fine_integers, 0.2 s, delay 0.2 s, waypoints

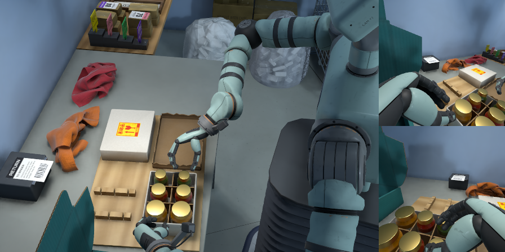R 400 152 125, -14 69 -71, 98 19 -1, 33, tips 12 16 105, 18 62 105, 3 63 105. L 377 372 179, -1 -77 -64, -100 1 1, 14, tips 13 -26 105, 18 -53 105, 4 -53 106. Base. Camera 124 832 1037, 25 -65 -72, -94 -35 -1
40014,15150,12464,-15731,-18898,-6369,3332,1234,1645,10472,1788,6221,10540,307,6251,10523,37721,37165,17887,16936,-17027,7848,1447,1264,-2603,10465,1820,-5340,10531,395,-5280,10579,0,0,0

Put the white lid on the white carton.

40019,15151,12444,-15730,-18892,-6365,3304,1241,1701,10477,1782,6194,10536,306,6237,10522,37755,37191,17863,16931,-17028,7857,1456,1267,-2578,10469,1818,-5311,10544,398,-5288,10576,1444,-718,-2365
